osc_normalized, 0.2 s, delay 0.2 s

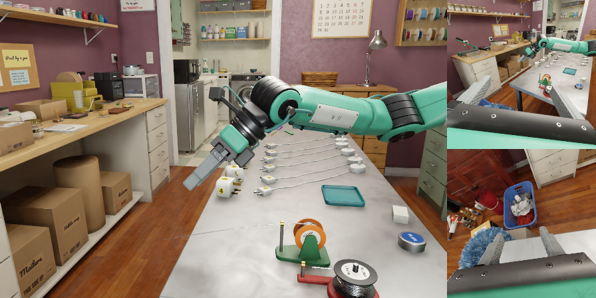R 872 28 140, 68 25 -69, 7 -96 -28, 66. L 544 470 287, 59 -80 -11, -80 -56 -23, 110. Camera 721 571 363, 17 -95 -28, -98 -17 -1

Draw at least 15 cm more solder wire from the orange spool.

[0.000, -0.001, 0.007, 0.000, 0.000, 0.000, -0.20, 0.003, -0.001, -0.001, 0.000, 0.000, 0.000, -1.00]
